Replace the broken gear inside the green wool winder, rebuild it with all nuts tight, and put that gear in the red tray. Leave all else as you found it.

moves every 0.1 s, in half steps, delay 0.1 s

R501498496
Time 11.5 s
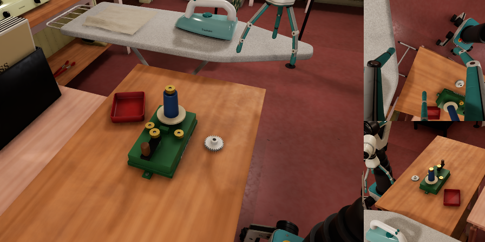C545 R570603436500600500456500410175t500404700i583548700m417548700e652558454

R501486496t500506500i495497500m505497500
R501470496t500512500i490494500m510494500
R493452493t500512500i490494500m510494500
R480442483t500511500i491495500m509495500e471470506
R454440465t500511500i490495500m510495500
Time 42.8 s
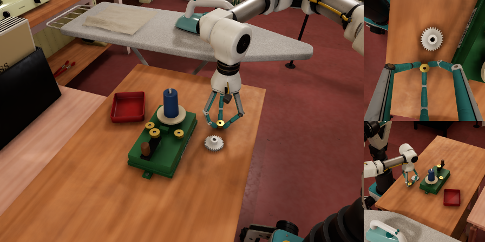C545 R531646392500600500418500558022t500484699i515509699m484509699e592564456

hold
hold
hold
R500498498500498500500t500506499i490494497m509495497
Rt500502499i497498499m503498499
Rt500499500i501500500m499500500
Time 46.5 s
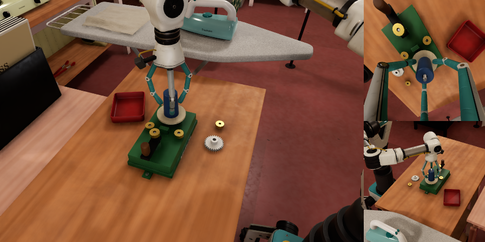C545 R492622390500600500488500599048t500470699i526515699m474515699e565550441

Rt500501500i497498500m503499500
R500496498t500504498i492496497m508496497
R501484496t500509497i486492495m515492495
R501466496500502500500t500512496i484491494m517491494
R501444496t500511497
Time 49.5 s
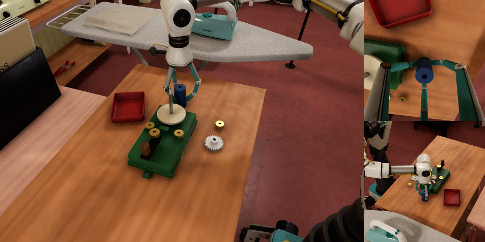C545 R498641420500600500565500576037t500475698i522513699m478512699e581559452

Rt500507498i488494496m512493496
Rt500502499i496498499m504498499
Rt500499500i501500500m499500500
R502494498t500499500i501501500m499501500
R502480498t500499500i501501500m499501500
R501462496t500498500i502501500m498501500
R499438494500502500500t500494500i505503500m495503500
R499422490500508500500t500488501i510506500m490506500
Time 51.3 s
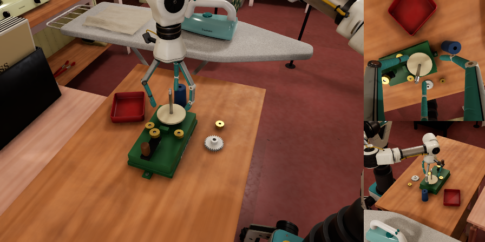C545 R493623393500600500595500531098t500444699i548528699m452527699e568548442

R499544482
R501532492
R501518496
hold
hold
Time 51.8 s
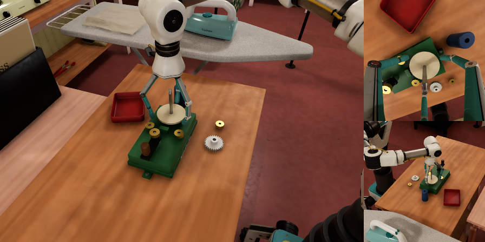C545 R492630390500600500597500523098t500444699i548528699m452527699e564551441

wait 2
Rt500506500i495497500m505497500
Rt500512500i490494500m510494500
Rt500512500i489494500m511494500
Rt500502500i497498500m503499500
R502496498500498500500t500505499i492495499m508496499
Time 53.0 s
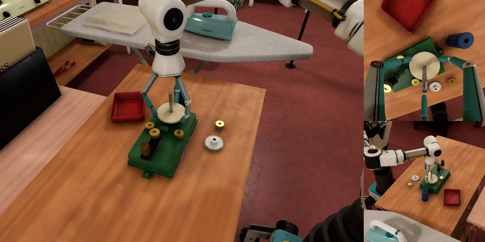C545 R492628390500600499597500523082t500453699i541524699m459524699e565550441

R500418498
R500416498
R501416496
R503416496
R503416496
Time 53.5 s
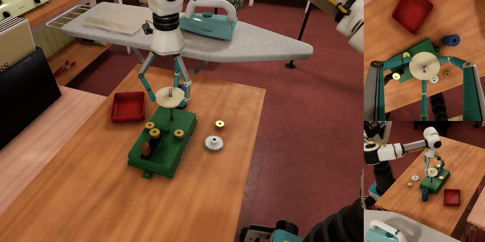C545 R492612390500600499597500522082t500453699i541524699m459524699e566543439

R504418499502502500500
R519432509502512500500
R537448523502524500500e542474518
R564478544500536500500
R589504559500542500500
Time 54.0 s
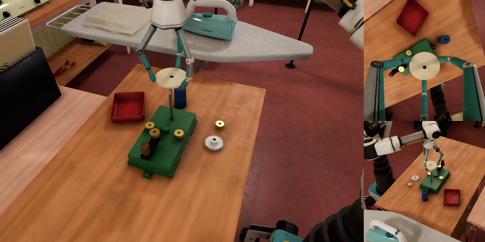C545 R494597391500600500599500517082t500453699i541524699m459523699e569536439

R599536569500546500500
R601558569500548498500
R594578562500550498500
R585592555500550498500
R570608544500550498500e581554538
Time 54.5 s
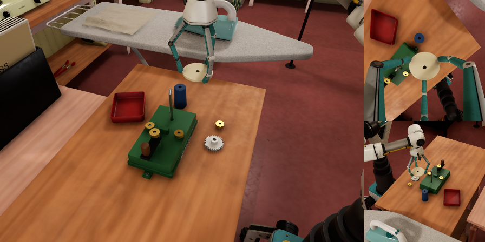C545 R513605405500600500599500484082t500453699i541524699m459523699e589541451

R555618536500548500500e567548528
R537622523500548500500e546550521
R523616511500548500500e524548514
R512602504500542498500e509540509
R504582499500534498500
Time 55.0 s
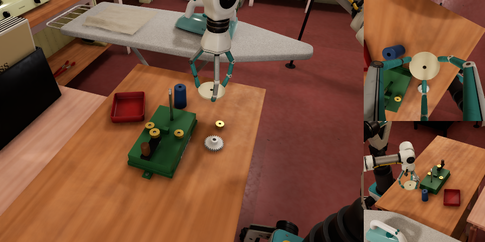C545 R524629413500600500587500450082t500453699i541524699m459523699e601551457

R500558498502522500500
R500536498
R500518498
hold
hold
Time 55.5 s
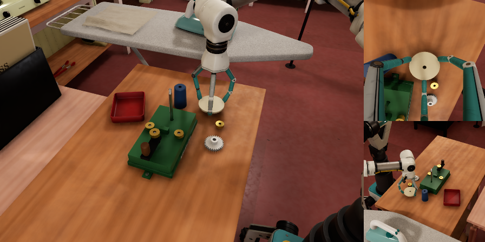C545 R525642413500600500577500436082t500453699i541524699m459523699e600555457

hold
Rt500506500i491494499m509495499
Rt500499500i500500501m500500501
Ri501500500m499500500
R501496496500498500500t500499500i501501500m499501500
R503488496500500500500t500498500i501501500m498501500
R503480496t500497500i502501500m498501500
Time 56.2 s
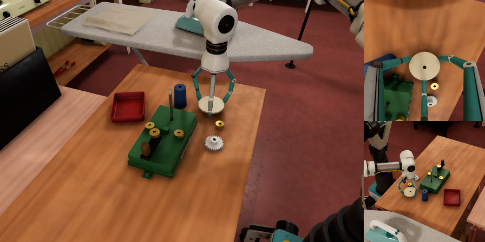C545 R525642413500600500578500437086t500451699i543525699m457525699e600556457

R500476498t500493500i506503500m495503500
R500478498i505502500
hold
hold
hold
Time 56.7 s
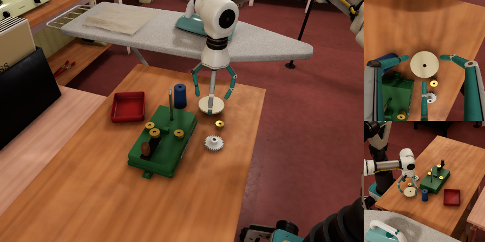C545 R525639413500600500577500437098t500444699i548528699m452527699e601555457

hold
R501480496500504500500t500506500i495497500m505497500
R501460496500510500500t500512500i490495500m510495500
R499430496500522500500t500513500i489494500m511494500
R495410491500534500500t500512500i489494500m511494500
R487398480500542500500t500512500i490494500m510494500e489458490
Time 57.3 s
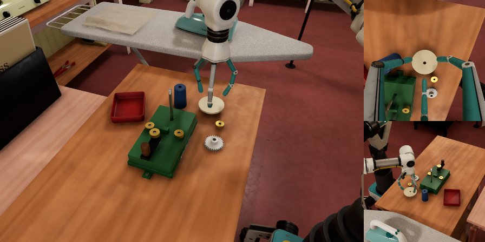C545 R525632413500600500572500431075t500457699i538522699m462522700e601553457

R475396466500546500500t500511500i490494500m510494500e472448484
R457404445500546500500t500511500i490494500m510494500
R443414429500548500500t500501500i497498499m503498499
R431428415500548500500t500506499i492495498m508495498
R422442406500548500500t500503500i497498500m503498500
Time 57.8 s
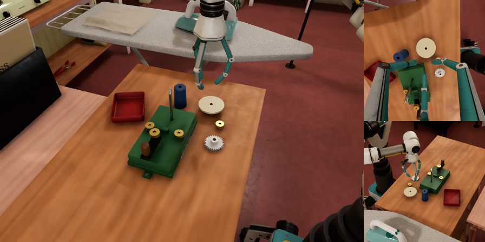C545 R517612404500600500545500411047t500470699i526515699m474515699e594542453

R418458397500548500500i496498500m504498500
R414472395500548500500t500507499i491495498m509495498e393464430
R412486393500548500500t500499500i500500501m500500501
R412498393500546500500t500504499i494497499m506497499
R414514395500546502500t500497501i505503502m495503502
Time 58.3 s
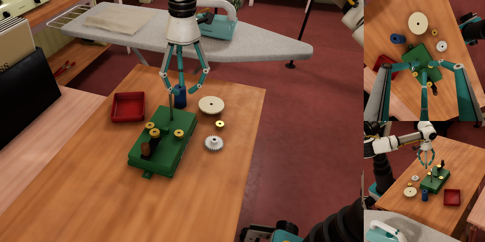C545 R499605383501600500512500401032t500476698i518511698m482511699e571533439

R417530399500546502500
R430548411500546502500
R444562427500540502500
R464568452500528502500
R481564475500516502500
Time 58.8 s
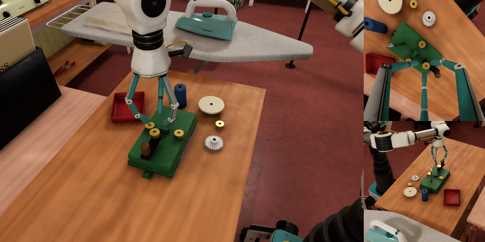C545 R484614364501600500480500402038t500475699i522513699m478513700e552534423

R495550491
R500534498
R502518498
hold
hold
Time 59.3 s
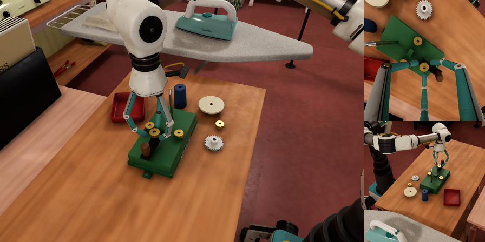C545 R482623362500600500475500403038t500475699i522513699m478513700e548539421

hold
R500500498t500502500i498499500m503498500
Rt500507500i493496500m508496500
R500500498500498500500t500511500i490494500m509495500
R500498498500494500500t500505499i493496498m507496498
R501498496500482500500t500511496i485492494m515491494
R501498496502462500500t500514495i482489492m519489492
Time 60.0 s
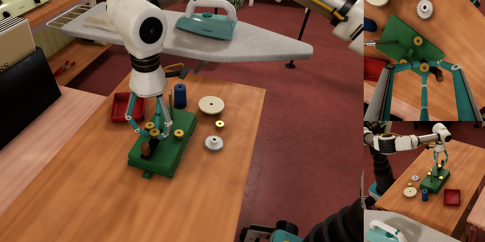C545 R482623363500600500476500403024t500482700i516509700m484509700e548539422

R501498496502430500500m519490492e498510502
R501496496500398500500t500513496i482489493m520491492
R500496498500378500500i482488492
R502496498500370500500t500514495i481488492m520491492
R502496498500366500500e499518506
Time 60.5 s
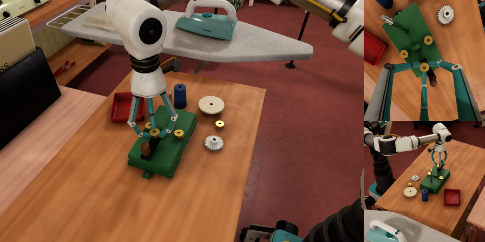C545 R482623363500600500528500404021t500483698i515509699m485508699e548542422

R502496498500366500500m521490492
R502496498500366500500
R503496496500366500500
R500496498500366502500t500514495i480487491m522490491
R500496498500366502500
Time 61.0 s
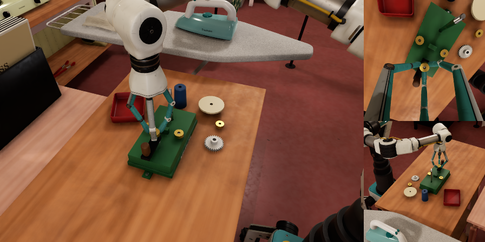C545 R482623363500600500595500469021t500483698i514509699m485508699e547545423

R500496498500366502500t500515495i479486491m523490491
R500496498500366500500i479486490m524490490e498514502
R500496498500366500500t500517494i476484489m527488489
R500496498500366500500t500518494
R500496498500366502500
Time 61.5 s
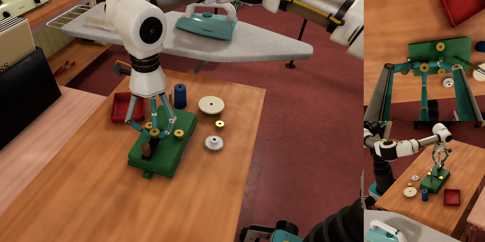C545 R482623362500600499579500562021t500483698i514509699m485508699e547549424

R500496498500366502500
R500496498500366502500e500510502
R500496498500366500500
R500496498500366500500
R500496498500366500500
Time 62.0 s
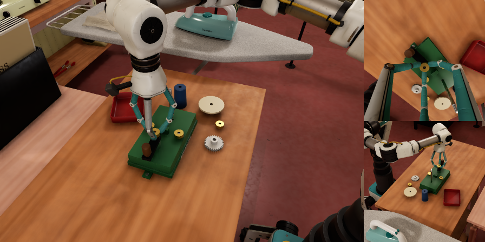C545 R482623363500600499493501600021t500483698i514509699m485508699e547551424

R500496498500366500500
R501496496500368502500m527489489
R501496496500384500500
R501496496500406500500
R499496496500440500500
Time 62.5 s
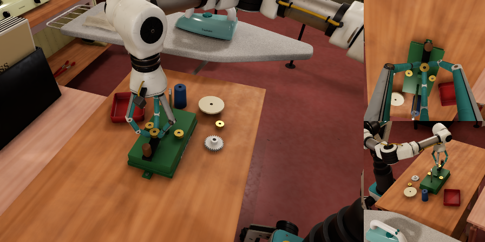C545 R482623363500600500415500552021t500483698i515508699m486508699e546554424

hold
R501496496
hold
R501496496500500500500
hold
hold
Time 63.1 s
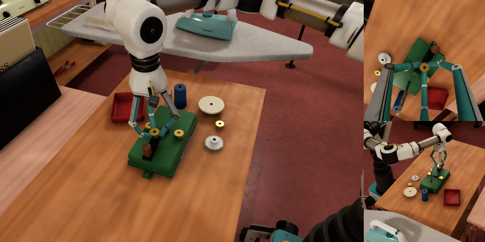C545 R482623363500600500404500528021t500483698i515508699m486508699e546555424

R501494496t500509497i487492495m514494495
R501492496500504500500t500501500i500500501m500500501
R501486496500512500500t500499500i501500500m499500500
R501482496500526500500t500499500i501501500m499501500e500486498
R501484496500562500500t500498499i501501499m499501499
R500492498502600500500i502501499m499501499
R500498498500626500500t500498500i503502500m497502500
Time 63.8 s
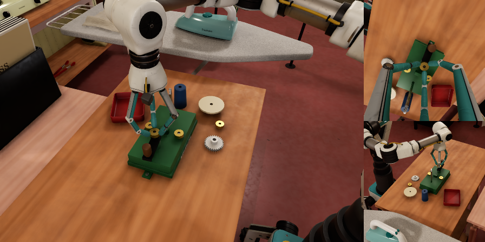C545 R482621362500600500412500548026t500481698i517510699m484510699e546553424

R500498498500638500500t500498501m497502500
R502498498500640500500t500497502i502501501m497501501
R502498498500642500500e504484501
R502498498500642500500i501501500
R500498498500642500500
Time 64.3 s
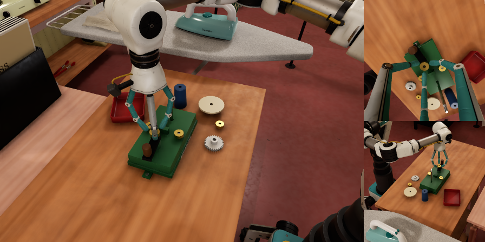C545 R482621363500600499493501600034t500477700i520511699m479511700e547551424

R503498496500640500500
R501498496500640500500
R503498496500640498500
R500498498500642498500
R500498498500642500500m500501500e503480496
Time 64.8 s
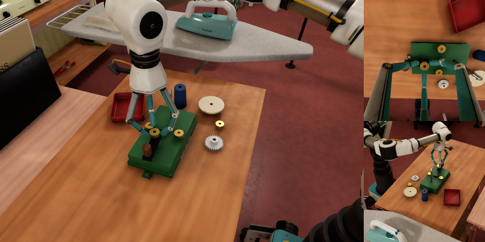C545 R482621362500600499582500558034t500477700i520512699m479511700e547548424

R500498498502642500500
R502498498502642500500
R503498496500642500500
R500498498500642500500
R500498498500640500500
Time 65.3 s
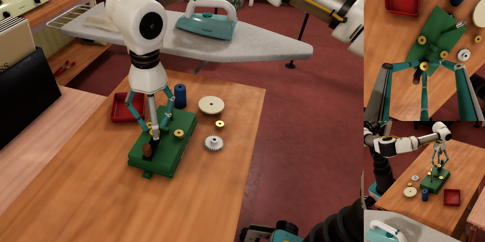C545 R482621362500600500591500459035t500477700i520512699m480512700e548543423

R500498498500640500500
R501496496500640500500
R502498498500642500500e501478492
R503498496500642500500
R501498496500642500500
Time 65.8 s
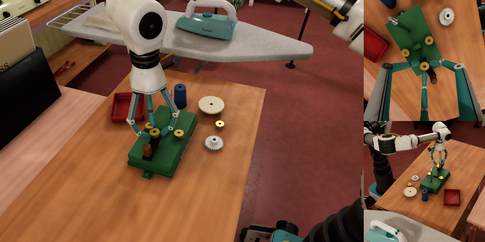C545 R482621363500600500512500401035t500477700i520512699m480512700e548540422

R501498496500636500500
R500502498500610500500
R500504498500576500500
R502508498500542500500
R503510496500522500500
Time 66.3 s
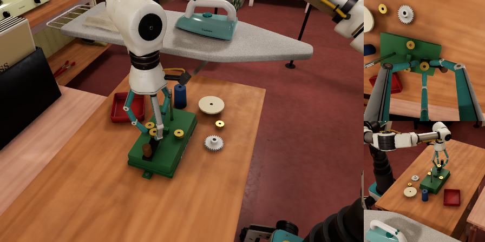C545 R482621363500600500436500423035t500477700i520512699m480512700e549535420

R501508496
R500504498
R500500498
hold
hold
Rt500503500i499499501m503498500
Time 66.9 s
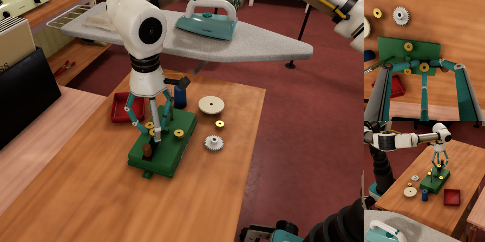C545 R482623363500600500432500427035t500477700i520512699m480512700e548536420

R502498498500496500500t500505500i494496501m505497500
R500498498500486500500t500505500i492495500
R500498498500470500500t500505500i495497500m505497500
R500498498500434500500t500502499i497498499m502499499
R500498498500400500500t500508497i490493496m509495496
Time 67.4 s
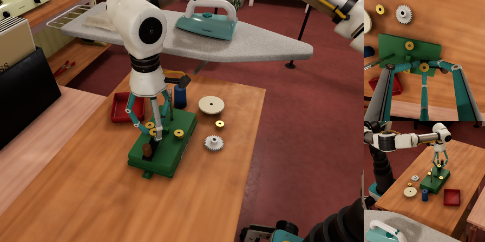C545 R482623363500600500440500420024t500482700i516510700m484509700e548536420

R500498498500374500500t500512496i484489493m515492494e497518506
R500498498500364500500t500512496
R500496498500360500500
R500496498500360500500m513492495
R500496498500360502500
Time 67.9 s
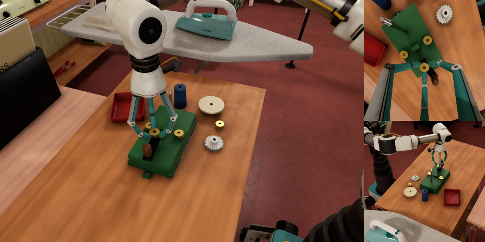C545 R482623363500600500527500404022t500483699i515510700m486509699e548540422

R500496498500360502500
R500496498500360502500
R500496498502360500500t500512496i483487493m515490494
R500496498502360500500t500510497i486488494m513491495
R501496496500358500500t500511497i485487494m514490495e499514504
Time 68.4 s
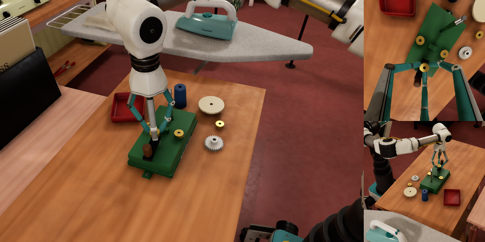C545 R482623363500600500596500472022t500483699i515510700m486509699e547545423

R500496498500358500500t500513496i483486493m516489494
R500496498500360502500t500511497i485488494m514491495
R501496496500360502500t500510497i486488494m513492495
R501496496500360500500t500511497m515491495
R501498496500360500500t500513496i484486493m517490494
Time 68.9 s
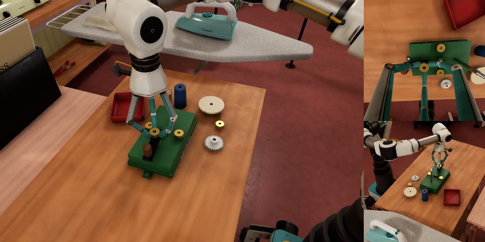C545 R482623363500600500574500568022t500483699i514509700m485509699e547548424

R501496496500360500500t500512496i486488493m515492494
R501496496500360500500t500511497i487488494m514492495
R501496496500358500500t500512496i485487493m516491494e500510502
R501496496500358500500t500511496i487488494m513492495
R501496496500360500500
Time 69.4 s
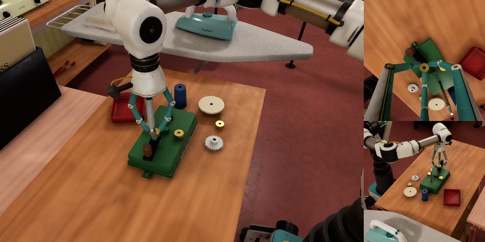C545 R482623363500600500481500598022t500483699i514509699m486509699e546551424

R501496496500360500500t500511497
R501496496500362500500
R503496496500380500500
R503498496500404500500t500512496i486488494m515492494
R503498496500440500500i487489494m513492495
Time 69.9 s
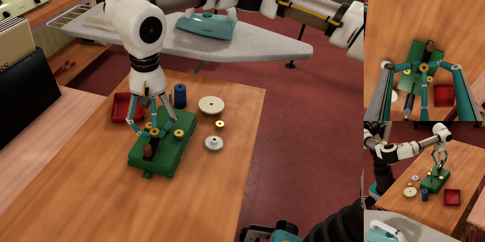C545 R482623363500600500408500540022t500482699i515509699m486509699e546554424

hold
R502496498500490500500i487488494
hold
hold
hold
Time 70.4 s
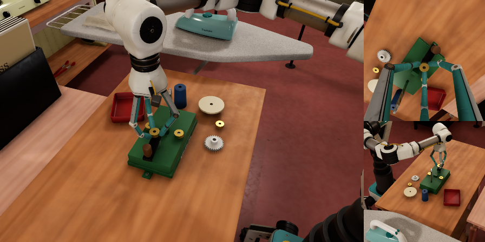C545 R482623363500600500402500522022t500483699i515509699m486509699e546554424

hold
R501494496t500508498i490491496m509494497
R501492496500502500500t500503499i496497499m503498499
R501488496500510500500t500499500i501500500m499500500
R503482496500524500500t500499500i501501500m499501500
R502484498500560500500t500498500i502501500m499501500e502486500
R502490498500594500500t500498500i502501500m498501500e502486500
R500498498500620500500t500497500i503502500m497501500e502488500
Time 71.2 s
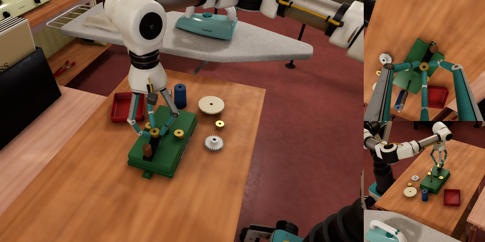C545 R482621362500600500406500535026t500481699i517510700m484510699e546553424

R500498498500628500500i503502500m497501500
R500498498500630500500t500498500m497501500
R502498498500632500500
R500498498500632500500
R501498496500632500500t500499500
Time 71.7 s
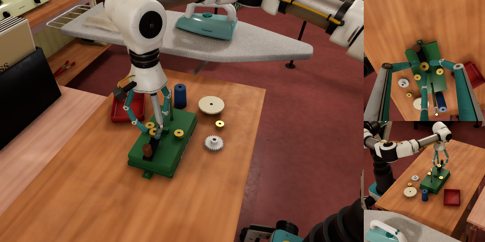C545 R482621363500600499469500595034t500477699i520512700m480512700e547550424

R501498496500632500500e502486498
R501498496500632500500
R502498498500632500500
R502498498500632498500
R500498498500632500500
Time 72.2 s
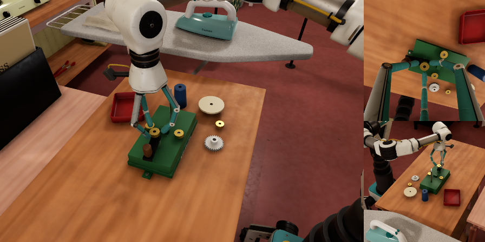C545 R482621363500600499561501580035t500476699i520512700m480512700e547547424

R501498496500632500500
R503498496502632500500e503482496
R502498498500632498500
R500498498500632500500
R500498498500632500500
